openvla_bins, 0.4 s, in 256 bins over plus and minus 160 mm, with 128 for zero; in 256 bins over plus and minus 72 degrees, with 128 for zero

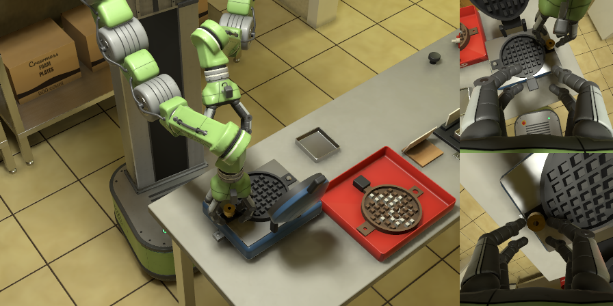R 2 149 1631, 0 68 74, 99 -12 10, 33, tips 18 -24 147, 18 25 146, -18 24 146, -18 -23 146. L 0 -35 1671, 19 97 16, -95 23 -21, 46, tips 18 31 147, 18 -31 147, -18 -31 147, -18 32 147. Base. Camera 1390, 0 -68 -73

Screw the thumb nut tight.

137 123 133 128 68 64 66 128 128 128 128 128 128 128 128 128 128 128 128 128 128 128 128 128 128 93 128 128 128 128 128 128 128 128 128 128 128 128 128 128 128
